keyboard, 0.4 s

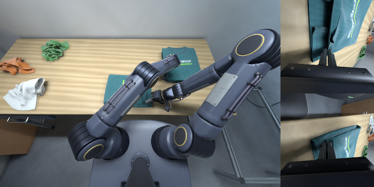R 50 658 271, -70 71 1, -71 -70 0, 3. L 48 657 475, -71 71 0, -71 -71 1, 4. Base. Head 0 63. Camera 1492, 0 89 45, 100 0 0

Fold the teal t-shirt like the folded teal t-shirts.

R> r1 z19 L> z18
